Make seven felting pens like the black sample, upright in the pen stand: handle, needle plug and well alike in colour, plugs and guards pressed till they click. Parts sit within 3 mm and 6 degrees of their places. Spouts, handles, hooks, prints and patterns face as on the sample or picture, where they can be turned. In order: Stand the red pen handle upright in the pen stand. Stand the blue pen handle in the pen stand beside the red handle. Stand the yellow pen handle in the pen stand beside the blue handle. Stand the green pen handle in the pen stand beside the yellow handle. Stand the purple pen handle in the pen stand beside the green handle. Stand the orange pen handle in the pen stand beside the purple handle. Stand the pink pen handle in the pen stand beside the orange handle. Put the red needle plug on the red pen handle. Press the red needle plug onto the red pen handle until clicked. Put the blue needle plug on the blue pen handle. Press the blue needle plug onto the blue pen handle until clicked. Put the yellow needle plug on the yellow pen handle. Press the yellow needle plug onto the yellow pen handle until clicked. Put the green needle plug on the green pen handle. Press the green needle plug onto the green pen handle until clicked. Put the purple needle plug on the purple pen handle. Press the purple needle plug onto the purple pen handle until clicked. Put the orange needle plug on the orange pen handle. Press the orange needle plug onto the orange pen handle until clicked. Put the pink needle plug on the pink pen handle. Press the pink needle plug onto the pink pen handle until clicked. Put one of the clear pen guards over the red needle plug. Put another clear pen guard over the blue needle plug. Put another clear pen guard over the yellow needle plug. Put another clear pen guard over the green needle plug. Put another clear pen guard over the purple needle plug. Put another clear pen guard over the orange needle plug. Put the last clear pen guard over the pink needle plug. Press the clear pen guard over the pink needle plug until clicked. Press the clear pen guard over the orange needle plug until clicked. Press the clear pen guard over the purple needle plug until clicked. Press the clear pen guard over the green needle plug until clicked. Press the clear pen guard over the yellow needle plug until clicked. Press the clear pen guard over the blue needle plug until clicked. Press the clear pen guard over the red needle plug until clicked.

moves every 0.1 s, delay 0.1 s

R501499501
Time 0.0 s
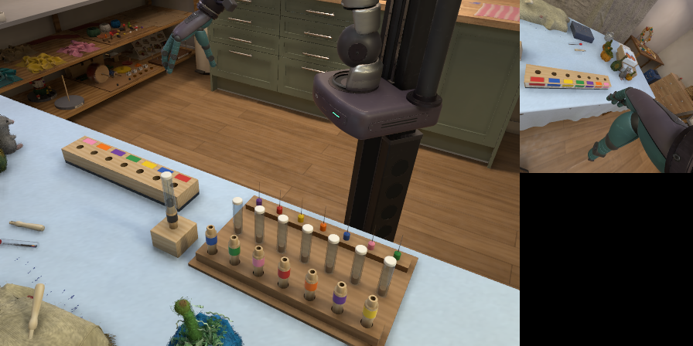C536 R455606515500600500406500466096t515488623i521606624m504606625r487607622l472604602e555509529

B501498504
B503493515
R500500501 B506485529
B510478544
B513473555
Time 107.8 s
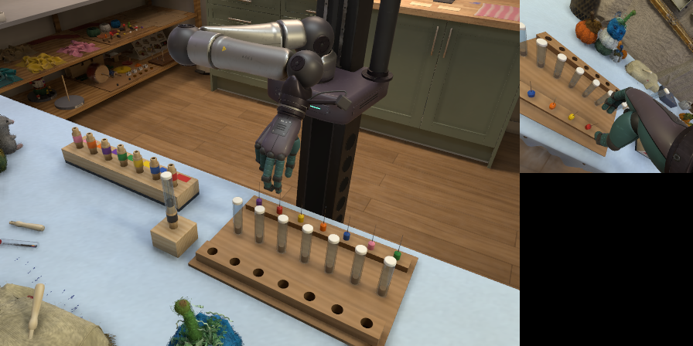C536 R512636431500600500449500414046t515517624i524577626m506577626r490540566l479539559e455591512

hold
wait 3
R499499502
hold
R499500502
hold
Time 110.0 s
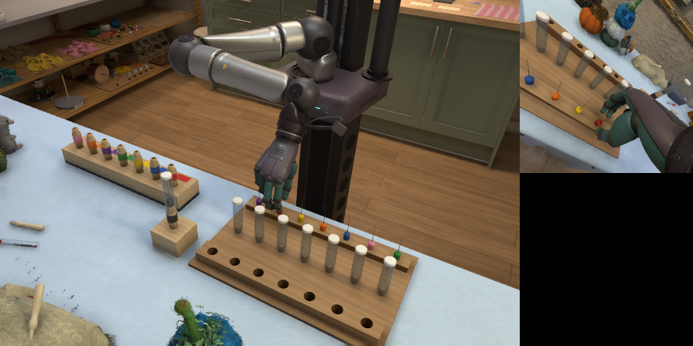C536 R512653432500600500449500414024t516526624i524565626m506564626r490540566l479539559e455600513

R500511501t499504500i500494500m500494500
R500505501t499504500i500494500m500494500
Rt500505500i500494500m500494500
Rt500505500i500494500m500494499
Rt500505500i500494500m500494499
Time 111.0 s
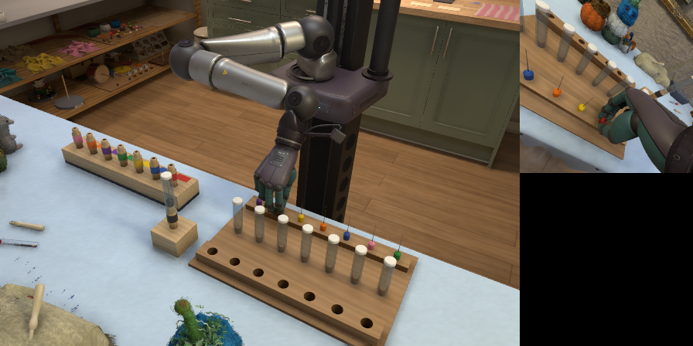C536 R512655432500600500449500414006t515534624i524555625m506553625r490540564l479539558e455601513

R497475502i499495498m500496498r500500497l501501497
R493465504r500500497e498483506
R482457507r500500497l500500498
R470454510r500500497l500500498e492480531
R457458513e489484545
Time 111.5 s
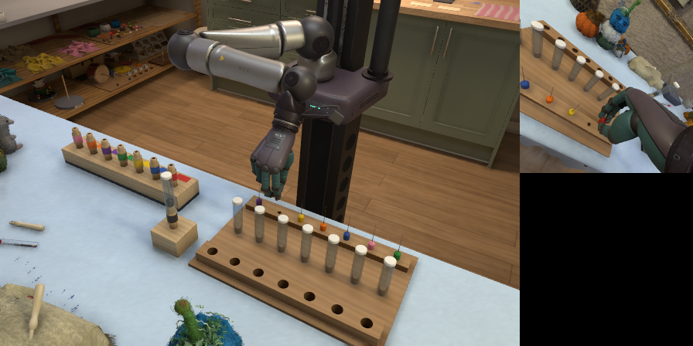C536 R507641433500600500449500414006t515534624i524555625m506554625r490540559l479539554e453594518

R449464516499500501500e490489552
R443472518r499501498l500501498e492497556
R439478519498500501500e495499559
R437483519498500501500e498503557
R437486520498500502500t500508498r500502499l500501499e501505553
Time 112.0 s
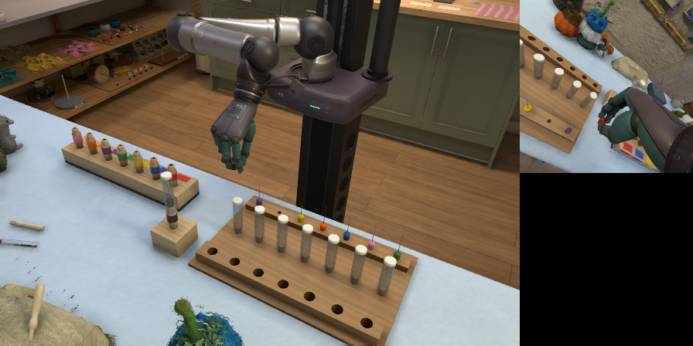C536 R484629439499600498449498414006t515534624i524555625m506554625r490541557l479541551e450591540

R437488520e503508548
R437490520t500510497i499494498m500495498e504510544
R440490518498500501500
R445492517t501512496
R457497514t501513496i498493498m499494497
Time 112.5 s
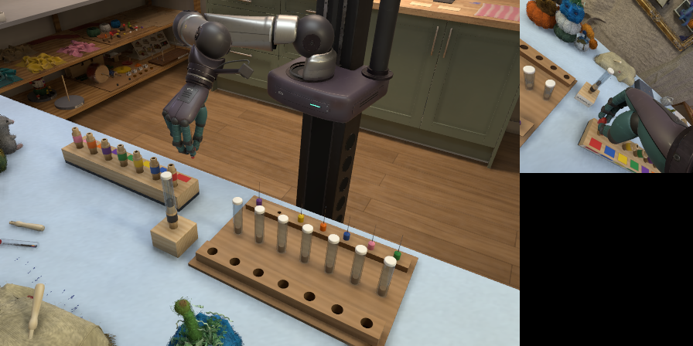C536 R458625447498600496449496414005t515534624i524554625m507554625r490543556l478541551e451594558

R469502510499500501500e503507516
R482507506
R493511503
R498509501
R501508501t501508498i499495498m500496498
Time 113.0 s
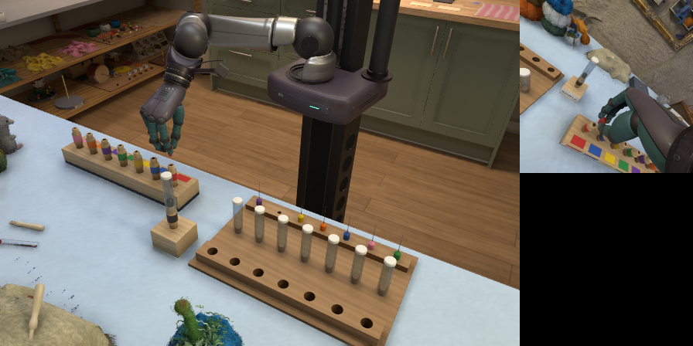C536 R450628449497600496449495414005t515534624i524555626m506554625r490543556l478541551e452597563

R501505500
hold
hold
hold
R501499501
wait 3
R502499500
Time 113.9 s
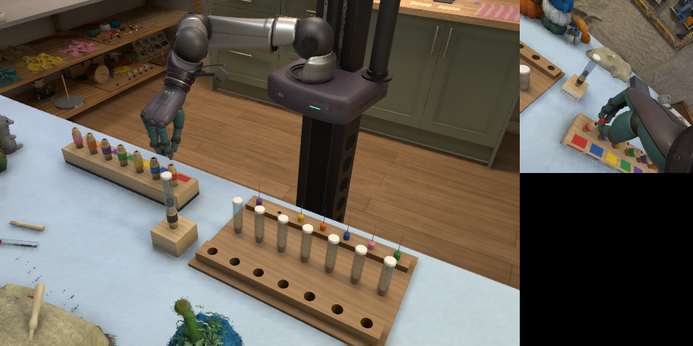C536 R450629449497600495449495414006t515534624i524554625m506554625r490543556l478541551e452598563

hold
hold
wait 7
R499502501501500499500
R498505500502500499500e499505497
R498506500503500498500
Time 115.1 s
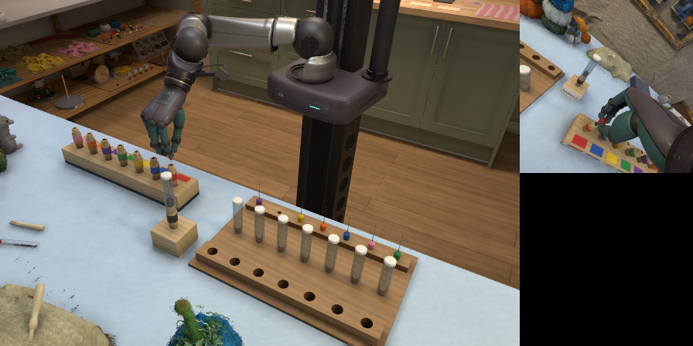C536 R450630449498600496449496414006t515534624i524554625m506554625r490543556l478541551e452598563

R499506499503500498500
R500505500
R501505500
R501506501
R501507500
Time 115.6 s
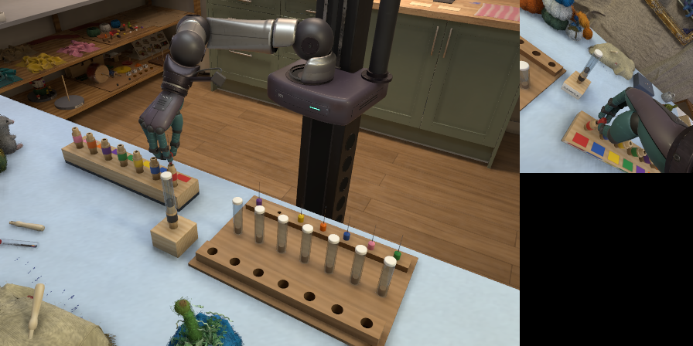C536 R449632449499600499449499414006t515534624i524554625m506554625r490543556l478541551e452599561

R501508500
R501507500
R501505501
hold
hold
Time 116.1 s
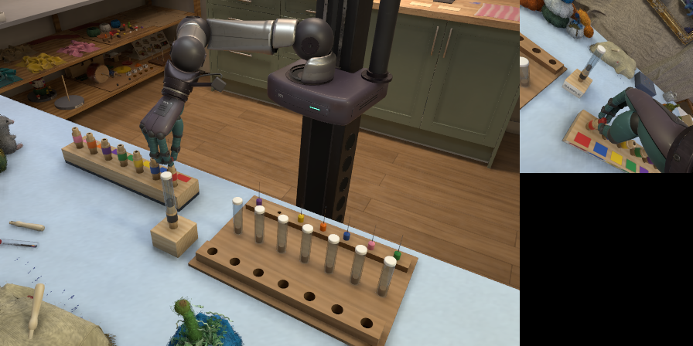C536 R449635449499600499449499414006t515534624i524554625m506554625r490543556l478541551e452600562

hold
R501499500t500507498i499496498m500497499
R501498500t500502500i500499500m500499500
Rt500499500i500501500m500501500
Rt500497500i500503500m500503500
R501496501t500495500i500505500m500505500
